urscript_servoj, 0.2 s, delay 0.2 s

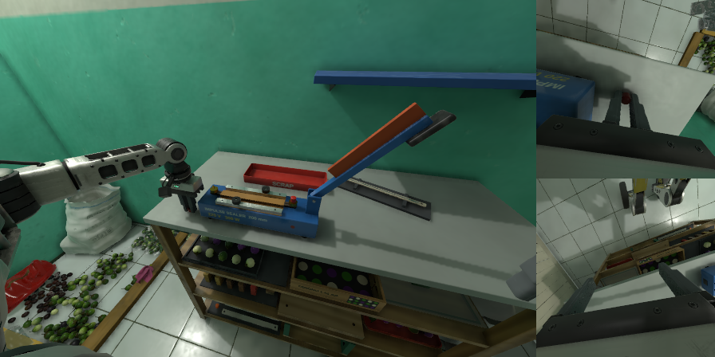R joints 129 66 -103 126 -64 99 -120, 319 -250 220, 0 0 -100, 0 100 0, 110. L joints 66 73 -73 89 83 -84 24, 431 442 13, 0 0 -100, -14 99 0, 15. Torso joints 386. Base. Camera 122 34 428, 77 32 -56, 38 -93 0
servoj([2.2450, 1.1523, -1.7939, 2.1922, -1.1227, 1.7334, -2.0972]) # right
rq_move(0) # right
servoj([1.1558, 1.2682, -1.2686, 1.5558, 1.4505, -1.4740, 0.4143]) # left
rq_move(220) # left
set_torso([0.386])
set_base([0.000, 0.000, 0.0000])

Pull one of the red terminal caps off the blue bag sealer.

servoj([1.1548, 1.2699, -1.2683, 1.5593, 1.4503, -1.4732, 0.4160]) # left
rq_move(195) # left
